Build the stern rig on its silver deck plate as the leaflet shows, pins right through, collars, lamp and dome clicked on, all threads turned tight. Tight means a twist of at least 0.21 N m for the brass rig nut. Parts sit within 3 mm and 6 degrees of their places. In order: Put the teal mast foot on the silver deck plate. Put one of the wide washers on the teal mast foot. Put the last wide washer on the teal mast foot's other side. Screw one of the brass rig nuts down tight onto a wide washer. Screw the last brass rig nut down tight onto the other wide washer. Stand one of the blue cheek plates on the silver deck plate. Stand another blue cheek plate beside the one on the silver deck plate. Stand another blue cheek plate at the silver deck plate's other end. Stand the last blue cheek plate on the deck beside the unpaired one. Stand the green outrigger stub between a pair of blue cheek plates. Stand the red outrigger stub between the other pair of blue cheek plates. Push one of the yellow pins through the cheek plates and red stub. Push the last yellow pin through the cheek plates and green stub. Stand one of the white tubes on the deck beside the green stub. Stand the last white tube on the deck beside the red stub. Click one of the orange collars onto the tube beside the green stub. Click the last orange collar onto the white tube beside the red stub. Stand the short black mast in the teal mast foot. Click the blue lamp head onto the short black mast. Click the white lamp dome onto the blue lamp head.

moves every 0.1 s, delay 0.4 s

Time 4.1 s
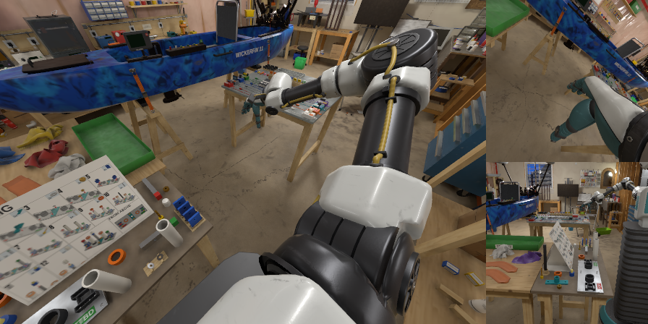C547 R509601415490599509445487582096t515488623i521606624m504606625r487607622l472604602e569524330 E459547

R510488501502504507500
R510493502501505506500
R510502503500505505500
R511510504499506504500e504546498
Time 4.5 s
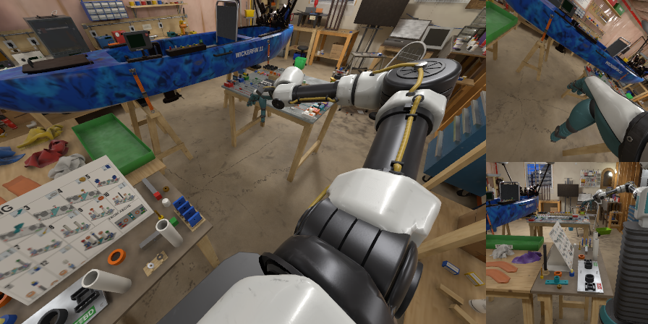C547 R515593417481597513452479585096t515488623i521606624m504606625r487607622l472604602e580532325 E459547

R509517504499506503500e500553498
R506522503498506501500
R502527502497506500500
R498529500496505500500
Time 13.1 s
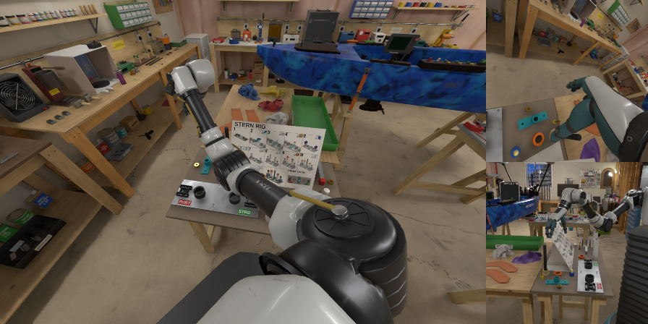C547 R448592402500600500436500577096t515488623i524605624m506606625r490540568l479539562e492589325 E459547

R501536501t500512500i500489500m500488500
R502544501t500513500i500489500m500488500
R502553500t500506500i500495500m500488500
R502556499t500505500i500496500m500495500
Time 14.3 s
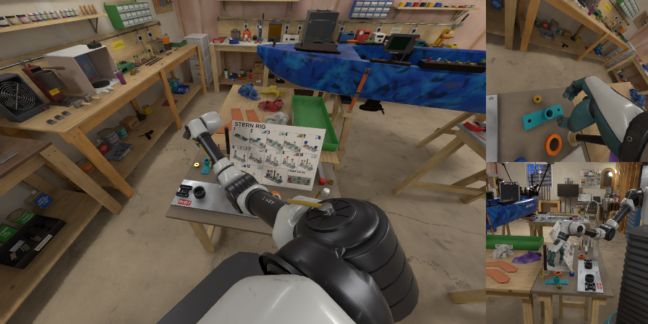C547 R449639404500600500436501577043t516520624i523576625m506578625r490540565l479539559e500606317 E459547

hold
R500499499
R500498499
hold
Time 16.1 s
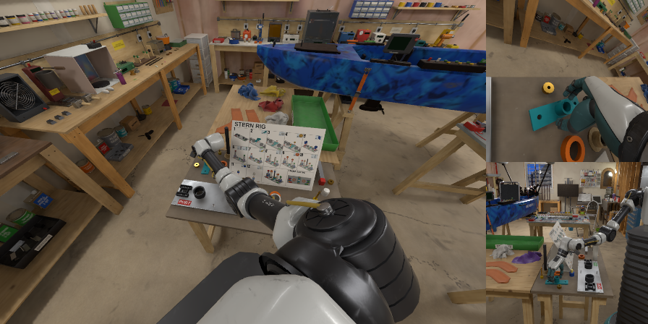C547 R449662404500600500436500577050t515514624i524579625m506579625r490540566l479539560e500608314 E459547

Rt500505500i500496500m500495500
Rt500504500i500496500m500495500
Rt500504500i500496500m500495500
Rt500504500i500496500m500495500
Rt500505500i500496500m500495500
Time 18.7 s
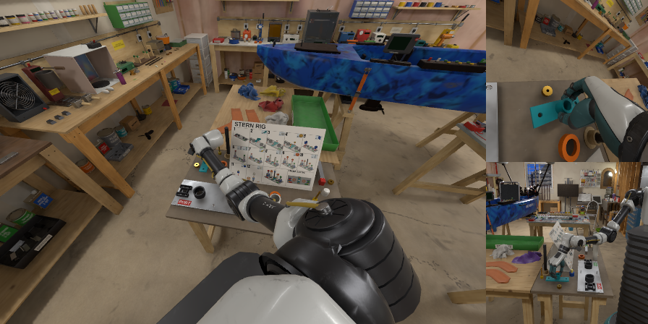C547 R449655401500600500437500578024t515527624i524566625m506566625r490541557l478541552e501611312 E459547

hold
hold
hold
hold
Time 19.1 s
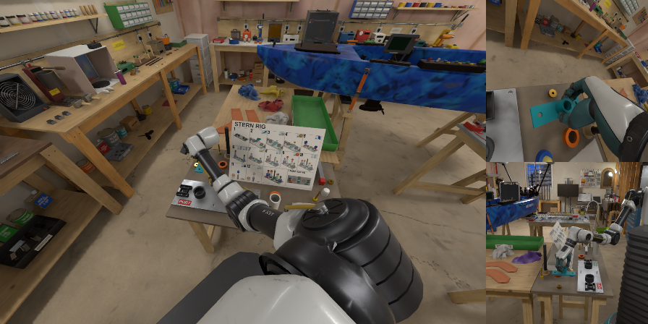C547 R448646393501600500439500579023t515527624i524566625m506565625r490543556l478542551e501615307 E459547

hold
B492502500
B478506499
R501496496 B463510498
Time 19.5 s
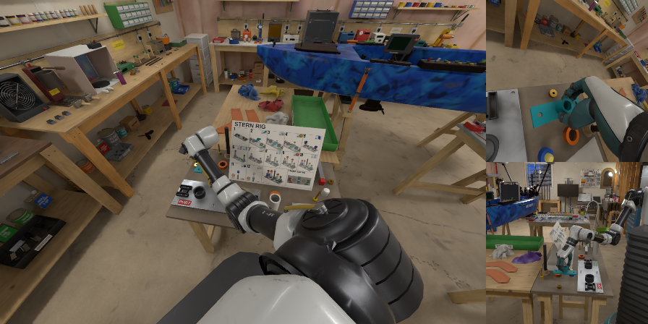C547 R448645391501600500439501579023t515527624i524566625m506565625r490543556l478542551e501615306 E459547

B452513497
B445515497
B443515497
B445514498
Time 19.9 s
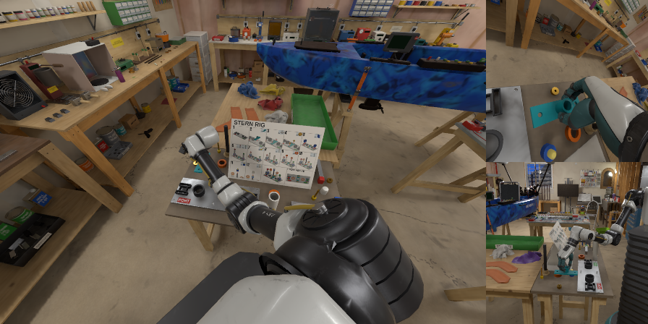C548 R449646390502600499439501579023t515527624i524566625m506565625r490543556l478542551e502615304 E459547

B455512498
B468509498
B483505499
hold
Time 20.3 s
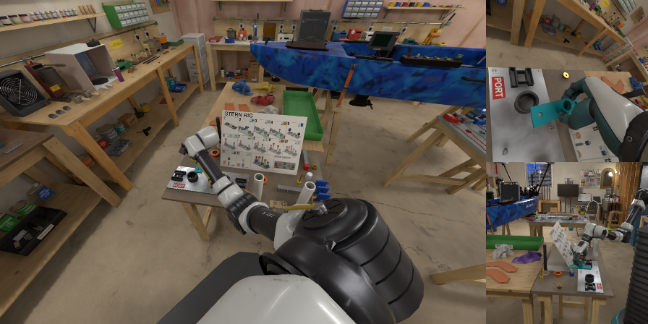C547 R448644391501600500439500579023t515527624i524566625m506565625r490543556l478542551e499616309 E459547

hold
hold
hold
hold
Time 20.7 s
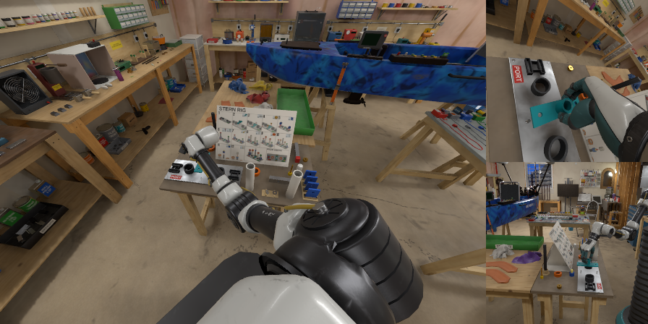C547 R447644393501600500439500579023t515527624i524566625m506565625r490543556l478542551e499615309 E459547

R502497494
R502505491500501500500
R503513488500502501500
R503515487
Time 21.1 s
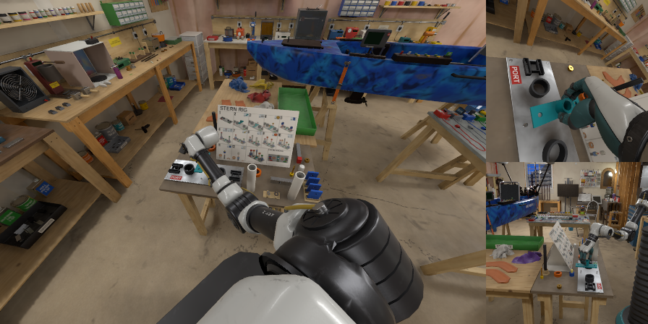C547 R448645391501600500439501579023t515527624i524566625m506565625r490543556l478542551e501615305 E459547

R503513489t500521493i499490497
R501506493
hold
hold
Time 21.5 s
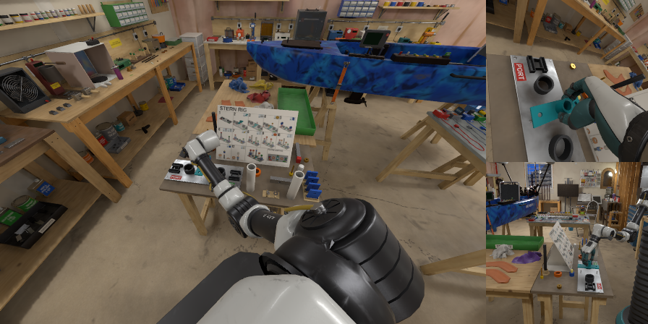C547 R449648389500600500440500580023t515527624i524566625m506565625r490543556l478542551e502617304 E459547

hold
hold
hold
hold
R500498499
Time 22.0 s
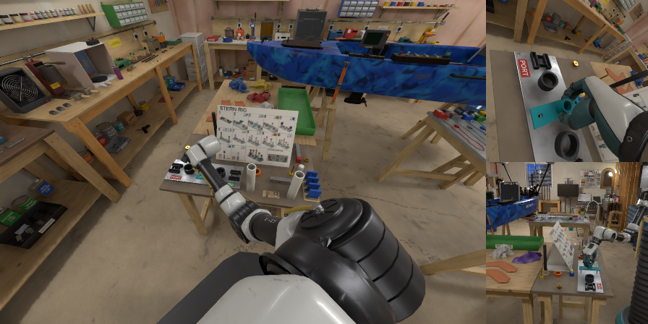C547 R449651386500600500440500580023t514527624i524566625m506566625r490543556l478542551e503620301 E459547

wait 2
R500502500
R500505501500501501500
R500504501
Rt502521494
hold
R500498498
hold
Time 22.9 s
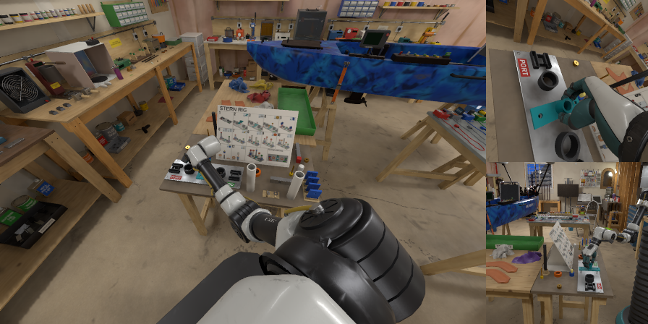C547 R449652387500600500441500581023t514527624i524566625m506566625r490543556l478542551e504620301 E459547

hold
R500498499
hold
hold
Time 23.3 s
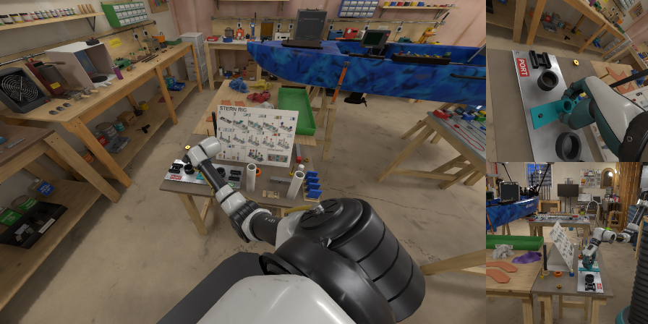C547 R449653387499600500441500581023t515527624i524566625m506565625r490543556l478542551e504620301 E459547

R500500498500499500500
R500502498
R500504498
R500504499
R500506499
R500508499
R500509498
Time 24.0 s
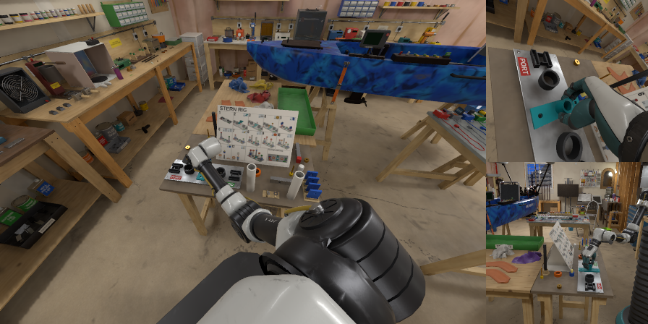C547 R449654387499600500440500580023t515527624i524566625m506565625r490543556l478542551e504620301 E459547

R500507498
R500504499t503521493
R500500499
hold
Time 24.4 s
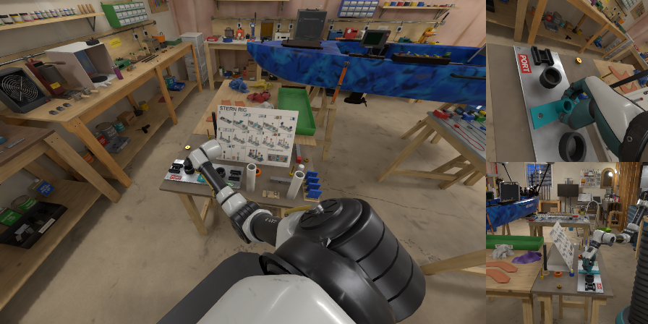C547 R449658387499600500440500580023t515527624i524566625m506565625r490543556l478542551e504620300 E459547

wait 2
Rt501511498i499495499m499494498
Rt500501500i500500501m500499500
Rt500498500i500502500m500502500
Rt500496500i500504500m501504500
Rt500493500i500509500m500509500r500499502l500499501
Rt500493500i500508500m500509500r501496503l500500503
Rt500496500i500504500m500505500r500499505l500499503
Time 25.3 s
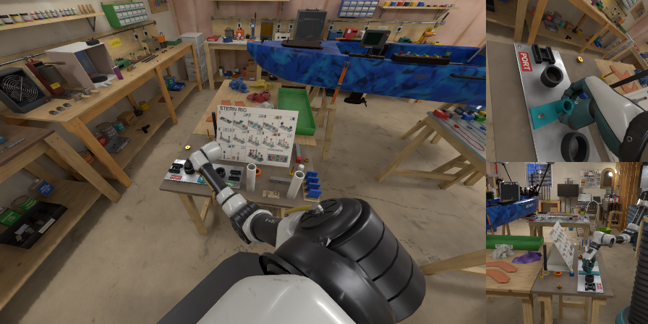C547 R449659387499600500440500580026t515526624i524566626m506566626r490543556l478542551e504620300 E459547

Rr500499504l501498506
Rr500502505
Rr500499505l500500503
R500495499r500499504l500500502
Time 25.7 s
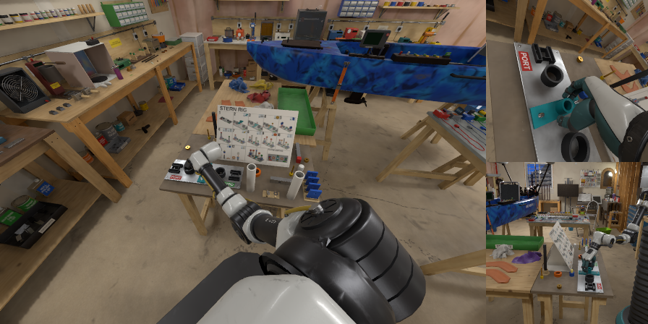C547 R449660387499600500440500580041t515519624i524575625m506575625r490541558l478541553e504620300 E459547

R500487499
R500482499r500500501
R500483498
R500488498l501500501
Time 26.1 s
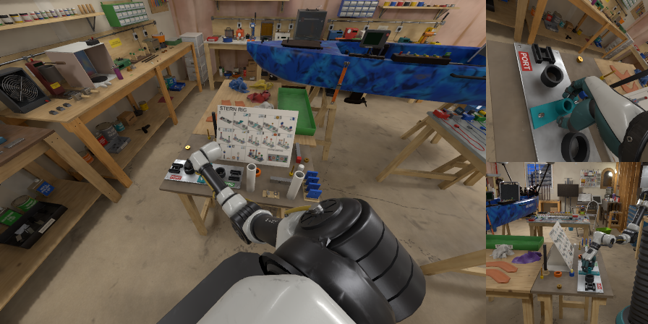C547 R449660387499600500440500580041t515519624i524574625m507575625r490541564l478540558e504620300 E459547

hold
hold
hold
hold
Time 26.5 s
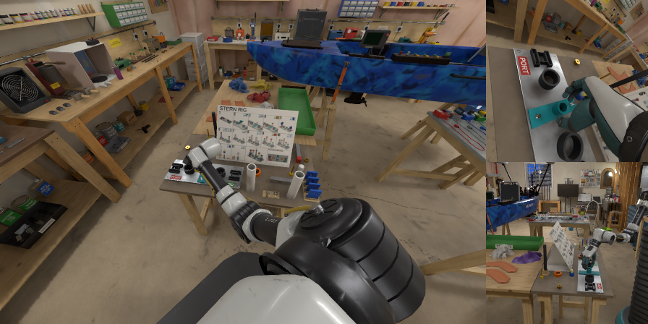C547 R449654387499600500440500580041t515519624i524574625m507575625r490540566l478539559e504620301 E459547

hold
Rt500497501i499505501m499496498
Rt500488502i497515502m498483487
Rt500477500i495525500m499470468
Rt500474498i494525497m500475458
Rt501480497i494516496m501487464
Rm501497484
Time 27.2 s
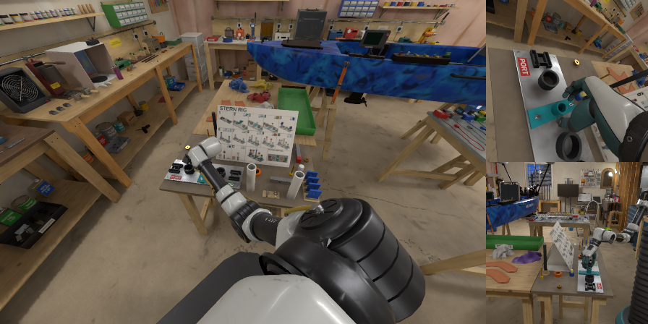C547 R449654387499600500440500580042t515518625i524575626m506574625r490540566l479539560e504620301 E459547

Rt500497499m501498493
Ri499501500m500500497
hold
hold
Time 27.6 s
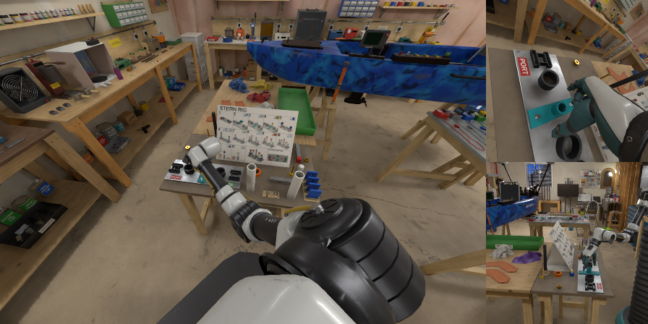C547 R449654387499600500440500580068t515491624i517603624m506544582r490540566l479539560e504620301 E459547

Rm500500499
R501497499500499500500t500510502i500494502
R507492502500494498500t500516501i500488502
R516486506499489497500t500515499
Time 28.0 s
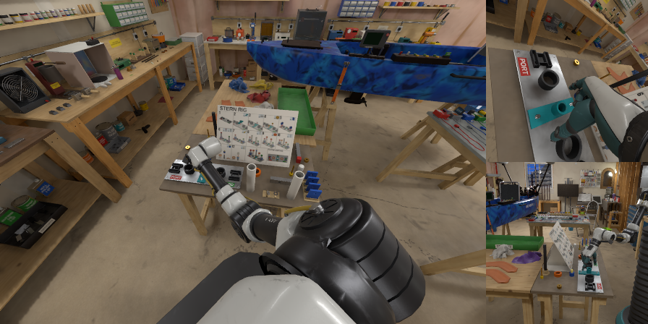C547 R449654387499600500440500580072t515488623i515606623m506544575r490540566l479539560e504620301 E459547

R527484510498483495500t500511494i500488497
R536485510496478494500t500510488i500490491
R545487510495473494500t501510484i500488484
R552489508494470494500t501510487i501489485
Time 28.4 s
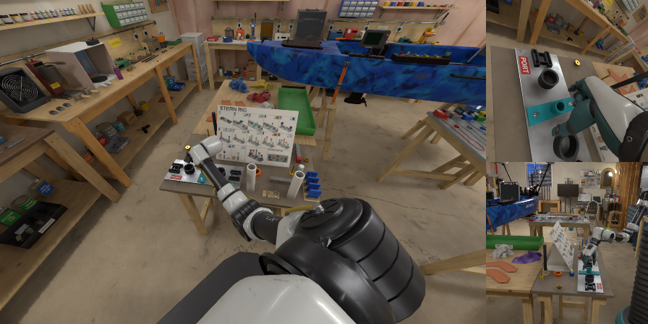C547 R451652388501600500436501577056t515500625i515597626m506544574r490540566l479539560e505620302 E459547

R559492504494468495500t501512493i501490491
R563494500494467497500t501510498i502490497
R566495495495467499500t500501500i500497499
R567497492495467501500t500503499i501495498m500500498r500500498l500500498
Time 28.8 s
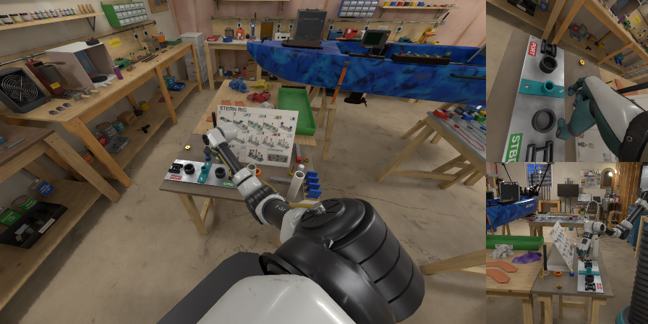C547 R467647392510599496415511552034t516514611i515581614m506544574r490540566l479539560e516615312 E459547

R568498487496467502500t500500499i500497500m501500500r500500501l500499500
R566500483497468504500m500500501r500500501
R562502477498468505500i500500501m500500501r500500501l500500501
R559504472499467505500t500504499i501495498m500500499r500500499l500501499
